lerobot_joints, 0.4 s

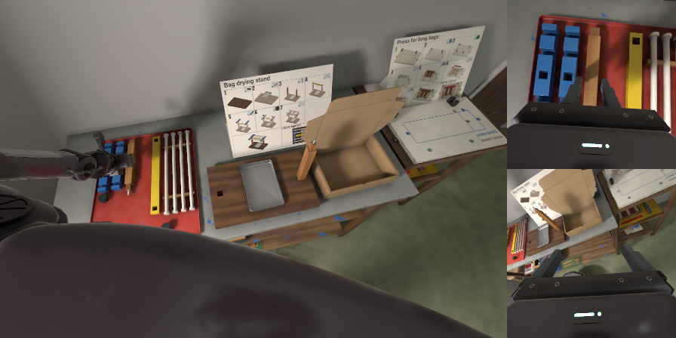R joints 71 132 -89 110 -34 44 -105, 320 -524 405, 64 42 -64, 33 -91 -26, 110. L joints 42 74 -104 68 2 -9 -62, 415 624 53, 50 27 -82, 47 -88 0, 35. Torso joints 912. Base. Head 17 60. Camera 116 20 806, 47 15 -87, 30 -96 0
{"right_j1.pos": 71.0, "right_j2.pos": 131.6, "right_j3.pos": -88.6, "right_j4.pos": 109.7, "right_j5.pos": -34.1, "right_j6.pos": 44.1, "right_j7.pos": -105.1, "right_grip.pos": 100, "left_j1.pos": 42.0, "left_j2.pos": 74.1, "left_j3.pos": -104.1, "left_j4.pos": 68.1, "left_j5.pos": 2.1, "left_j6.pos": -9.3, "left_j7.pos": -62.2, "left_grip.pos": 31, "t1.pos": 912.3, "forward.pos": 0.0, "left.pos": 0.0, "turn_left.pos": 0.0, "pan.pos": 17.2, "tilt.pos": 60.2}

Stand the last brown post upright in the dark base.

{"right_j1.pos": 71.0, "right_j2.pos": 131.6, "right_j3.pos": -88.6, "right_j4.pos": 109.8, "right_j5.pos": -34.1, "right_j6.pos": 44.1, "right_j7.pos": -105.2, "right_grip.pos": 100, "left_j1.pos": 39.9, "left_j2.pos": 67.6, "left_j3.pos": -103.8, "left_j4.pos": 58.8, "left_j5.pos": 2.7, "left_j6.pos": -6.7, "left_j7.pos": -60.1, "left_grip.pos": 31, "t1.pos": 912.3, "forward.pos": 0.0, "left.pos": 0.0, "turn_left.pos": 0.0, "pan.pos": 17.2, "tilt.pos": 60.2}
